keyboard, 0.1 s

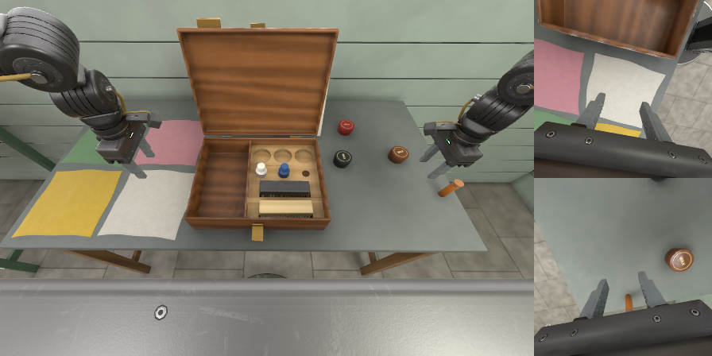R 480 483 351, -1 100 0, 0 0 100, 50. L -324 429 321, 0 100 1, -1 1 -100, 58. Base. Head 0 57. Camera 633, 0 84 54, 100 0 0

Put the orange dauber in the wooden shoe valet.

R> d24 f1 s2
